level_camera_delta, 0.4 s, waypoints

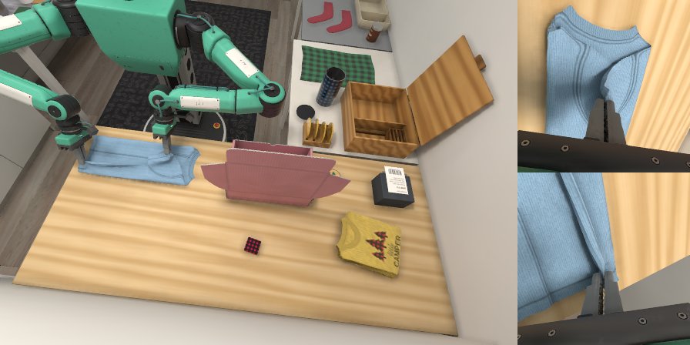R -616 847 464, -4 88 -48, -9 -48 -87, 4. L -298 821 507, -6 88 -47, -10 -47 -88, 2. Base. Camera 888, 6 89 46, 100 -7 0

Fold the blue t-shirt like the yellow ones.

R499509504494500501502 L501527509494500500498
